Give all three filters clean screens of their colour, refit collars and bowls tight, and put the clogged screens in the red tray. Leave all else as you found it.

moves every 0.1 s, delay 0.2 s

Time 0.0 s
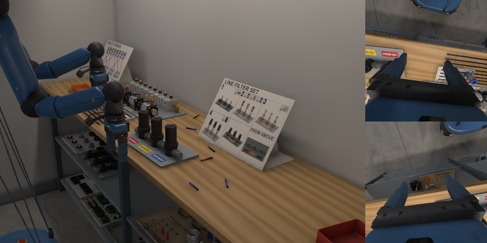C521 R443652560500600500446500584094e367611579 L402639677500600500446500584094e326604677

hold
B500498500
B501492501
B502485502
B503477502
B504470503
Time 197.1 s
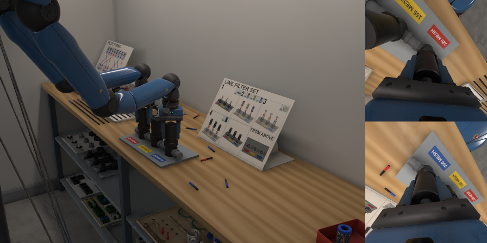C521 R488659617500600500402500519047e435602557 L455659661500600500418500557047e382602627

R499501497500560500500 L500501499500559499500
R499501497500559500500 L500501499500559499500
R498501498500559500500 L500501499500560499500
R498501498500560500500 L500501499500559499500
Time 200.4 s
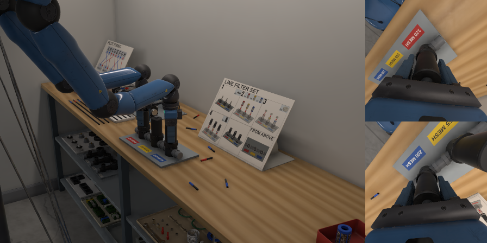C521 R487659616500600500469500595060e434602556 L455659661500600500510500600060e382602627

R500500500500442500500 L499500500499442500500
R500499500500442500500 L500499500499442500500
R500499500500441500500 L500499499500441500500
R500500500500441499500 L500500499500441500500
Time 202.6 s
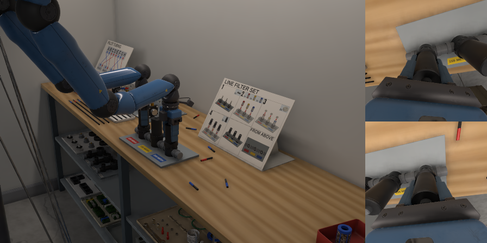C521 R487659617500600500559500419048e435602557 L455659661500600500521500402047e382602627

R500500499500559500500 L500500499500558500500
R500500499500559500500 L500500499500558500500
R501500499500559500500 L500500499500559500500
R501500498500560500500 L500500499500559500500
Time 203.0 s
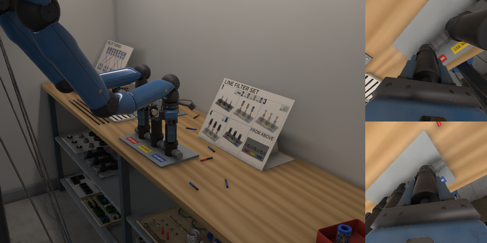C521 R487659617500600500492500400048e435602557 L455659661500600500452500412047e382602627

R500500498500560500500 L500500499500558500500
R500500498500559500500 L500500499500559500500
R500500497500559500500 L500500499500559500500
R500500497500560500500 L500500499500559500500
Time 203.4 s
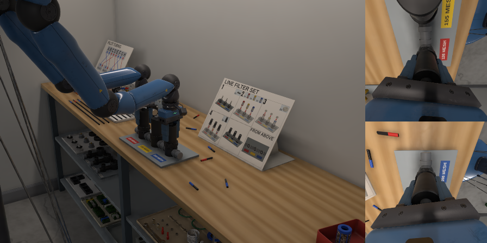C521 R488660617500600500417500444048e435602557 L455659661500600500402500483047e382602627

R499500497500560500500 L500500499500559500500
R499500497501559500500 L500500499500559500500
R499500497501559500500 L500500499500558500500
R499500497500560500500 L500500499500558500500
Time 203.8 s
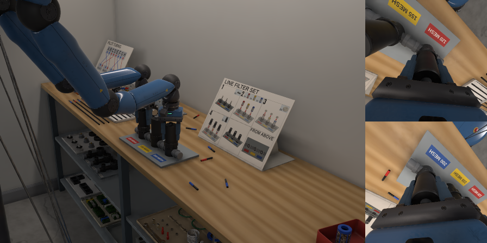C521 R488660617500600500405500530047e435602557 L455660661500600500425500567047e382602627

R499500498500560500500 L500500499500559500500
R498500498500559500500 L500500499500559500500
R498500498500559500500 L500500499500559500500
R498500498500559500500 L500500499500559500500
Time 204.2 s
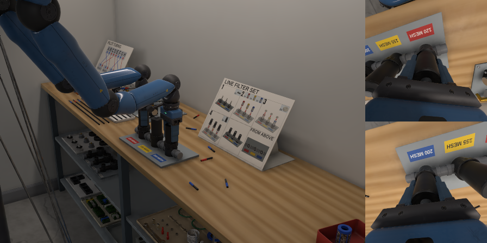C521 R488660617500600500464500593047e435602557 L455660661500600500506500600047e382602627

R498500498500559500500 L500500499500559500500
R498500498500560500500 L500500499500558500500
R498500498500560500500 L500500499500558500500
R498500499500559500500 L500500499500559500500
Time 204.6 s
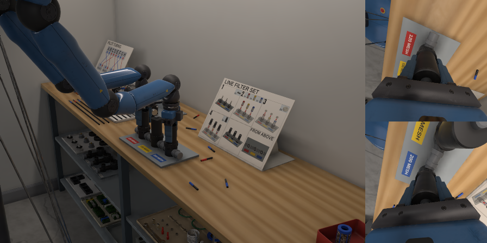C521 R488660617500600500551500586047e435602557 L455660661500600500582500558047e382602627

R498500499500559500500 L500500499500559500500
R499500499500559500500 L500500499500559500500
R499500499500559500500 L500500499500559500500
R499500499500555500513 L500500499500554500513
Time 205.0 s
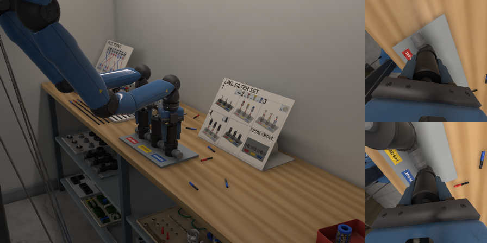C521 R488660617500600500597500525047e435602557 L455660661500600500599500483047e382602627

R499500499500534500500 L500500499500533500500
R499500499500512500500 L500500499500512500500
hold
hold
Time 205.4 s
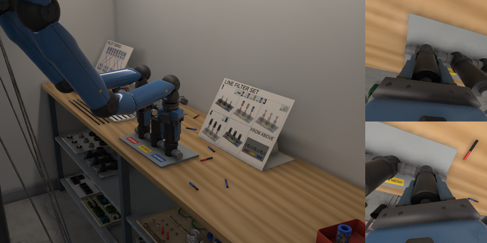C521 R488660616500600500587500451060e435602556 L455660661500600500561500421060e382602627

hold
hold
hold
R500500500500475500500 L500499500500475500500
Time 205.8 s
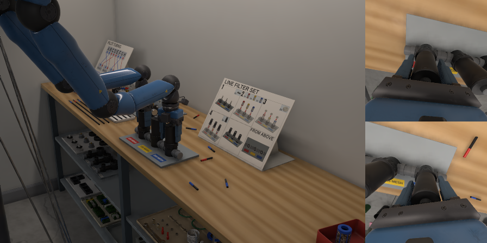C521 R487660616500600500587500451060e435602556 L455660661500600500560500420060e382602627

R500500500500450500500 L500499500500450500500
R500499500500442500500 L500500500500442500500
R500499500500441500500 L499500500500441500500
R500499500500441500500 L499499499500441500500
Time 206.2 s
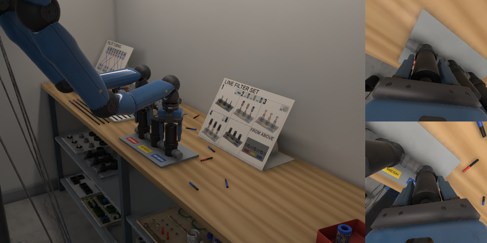C521 R488660616500600500600500498060e435602556 L455660661500600500591500458060e382602627

R500500500500442500500 L500500499500442500500
R500500500500442500500 L500500500500442500500
R500500499500441500500 L500500500500441500500
R500499499500441500500 L500500500500441500500
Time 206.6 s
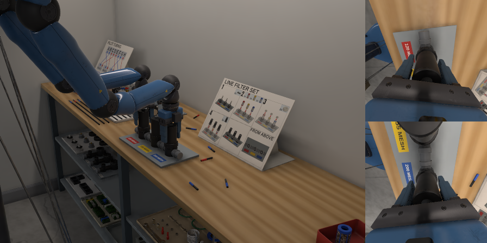C521 R488660616500600500555500583060e435602556 L455660661500600500584500554060e382602627

R500500500500441500500 L500500500500442500500
R500500500500441500500 L500499500500441500500
R499500500500442500500 L500499500500441500500
R499499500500442500500 L500499500500442500500
